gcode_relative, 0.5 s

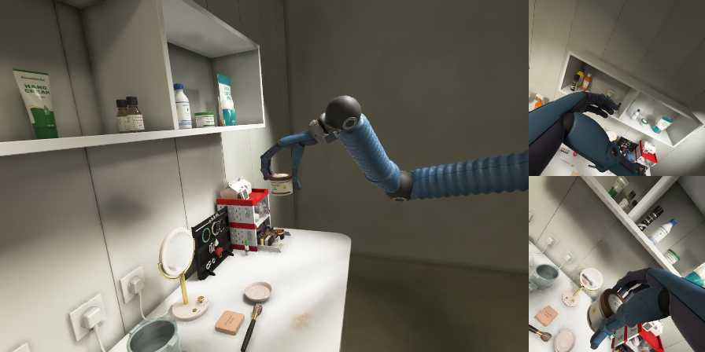R 782 -133 443, 32 1 -95, 95 4 32, 78, tips 15 -5 143, 23 87 142, 6 89 143, -11 84 138. L 487 157 1011, 41 -85 -34, -88 -46 7, 116, tips 15 27 139, 23 -111 142, 6 -111 142, -11 -111 137. Camera 569 528 601, 37 -91 -20, -93 -36 -7

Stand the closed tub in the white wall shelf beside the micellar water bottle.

T1 G91 G1 X52.9 Y34.9 Z101.2 A-0.2 B-0.1 C-0.5 S63.7
T2 G91 G1 X0.0 Y1.4 Z-0.1
